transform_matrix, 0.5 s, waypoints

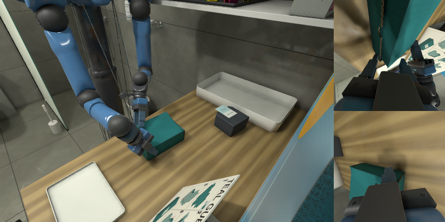R 601 -99 66, 17 49 -85, 16 -87 -47, 0. L 452 -77 105, 51 -45 -74, 81 -4 58, 61. Base. Camera 1010 -358 668, -61 50 -62, 63 77 0
right matrix: 0.972 0.160 0.170 0.601 0.057 -0.870 0.490 -0.099 0.227 -0.467 -0.855 0.066; gripper: 0.000
left matrix: 0.293 0.810 0.508 0.452 0.894 -0.044 -0.446 -0.077 -0.339 0.585 -0.737 0.105; gripper: 0.061
base: 0.000 0.000 0.000

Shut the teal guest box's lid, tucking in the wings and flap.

right matrix: 0.972 0.160 0.171 0.601 0.057 -0.870 0.490 -0.099 0.227 -0.466 -0.855 0.066; gripper: 0.005
left matrix: 0.295 0.810 0.508 0.442 0.895 -0.049 -0.443 -0.076 -0.334 0.585 -0.739 0.067
